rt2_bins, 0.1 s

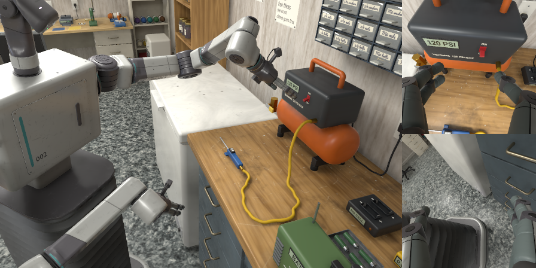R 345 149 136, -34 69 -64, 93 12 -36, 126, tips 0 -75 146, 12 75 146, -12 74 147. L 637 492 479, 50 56 -66, 75 -67 0, 83, tips 0 51 145, 12 -49 147, -12 -48 147. Camera 816 -478 895, -38 75 -53, 89 45 0

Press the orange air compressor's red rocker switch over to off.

0 128 128 128 128 128 128 0 128 128 128 128 128 128 128 128 128 119 118 134 128 128 128 27 128 131 128 128 125 128 128 125 128
